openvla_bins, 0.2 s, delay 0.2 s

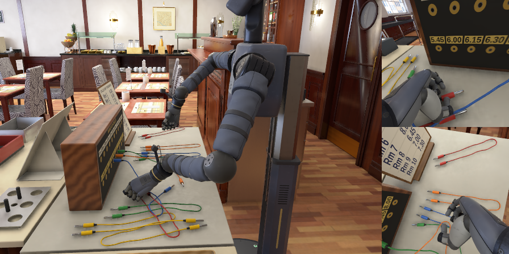R -154 11 1558, -44 81 -39, -5 41 91, 11, tips 17 28 106, 17 66 108, 7 43 74, -10 40 66, -21 39 59. L -226 275 1175, -29 68 67, 84 -16 52, 11, tips 18 -28 106, 17 -65 108, 6 -44 74, -10 -40 67, -21 -40 59. Camera 635, 1 -95 -31

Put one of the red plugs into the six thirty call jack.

128 128 128 128 128 128 31 128 128 128 128 128 128 128 128 128 128 128 128 128 128 128 128 130 129 128 128 128 30 128 128 128 128 128 128 128 128 128 128 128 128 128 128 128
